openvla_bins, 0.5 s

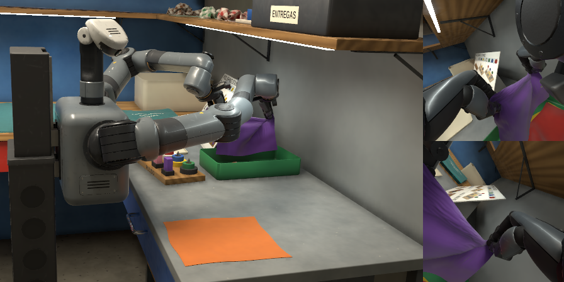R 204 -93 1933, 26 75 61, -9 -61 79, 0, tips 14 41 122, 23 46 123, 6 54 122, -14 43 56. L 44 -86 1873, 35 82 46, -7 51 -86, 0, tips 17 -36 123, 24 -50 125, 6 -45 123, -14 -43 56. Base. Camera 549, 5 -97 -24

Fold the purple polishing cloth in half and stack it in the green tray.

128 132 131 127 128 128 1 128 128 128 128 128 128 128 128 128 128 128 128 129 132 132 127 135 128 0 128 128 128 128 128 128 128 128 128 128 128 128 128 128 128
